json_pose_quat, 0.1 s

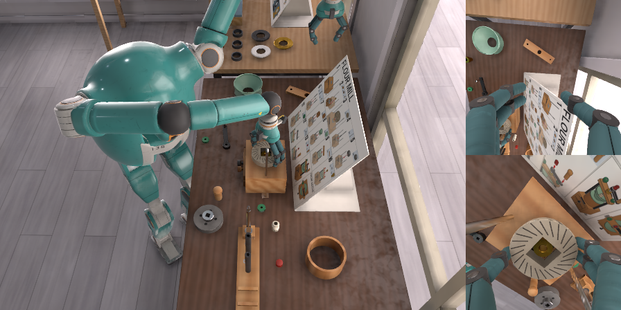R 384 239 126, 0 -2 -100, 100 9 0, 93, tips 0 -56 146, 12 54 147, -12 54 147. L 264 611 352, 1 1 -100, 63 78 1, 54, tips 0 36 145, 12 -35 146, -12 -35 147. Base. Camera 1019 -359 1221, -50 36 -79, 62 78 -3
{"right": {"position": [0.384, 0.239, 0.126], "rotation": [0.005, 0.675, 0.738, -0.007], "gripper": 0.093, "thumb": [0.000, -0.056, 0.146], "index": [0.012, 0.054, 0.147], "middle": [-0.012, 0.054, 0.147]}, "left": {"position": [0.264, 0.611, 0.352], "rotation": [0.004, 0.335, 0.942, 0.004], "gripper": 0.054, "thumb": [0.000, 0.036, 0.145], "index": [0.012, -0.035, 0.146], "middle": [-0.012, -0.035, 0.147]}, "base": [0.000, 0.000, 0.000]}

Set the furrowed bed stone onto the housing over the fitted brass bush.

{"right": {"position": [0.384, 0.239, 0.120], "gripper": 0.078, "thumb": [0.000, -0.039, 0.146], "index": [0.012, 0.042, 0.147], "middle": [-0.012, 0.041, 0.147]}, "left": {"rotation": [0.005, 0.334, 0.942, 0.004], "thumb": [0.000, 0.037, 0.146]}}
